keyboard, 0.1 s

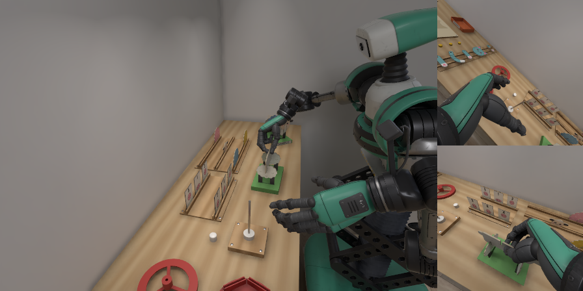R 173 439 801, 0 88 -48, -97 12 22, 0, tips 16 40 124, 22 54 123, 4 53 120, -10 40 66, -21 39 60. L 150 325 405, -38 45 80, 84 -20 51, 96, tips 15 12 123, 21 -106 124, 4 -106 125, -13 -107 122, -28 -104 102. Base. Camera 561, -2 45 89, 100 4 0

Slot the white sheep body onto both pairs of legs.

R> f2 i1
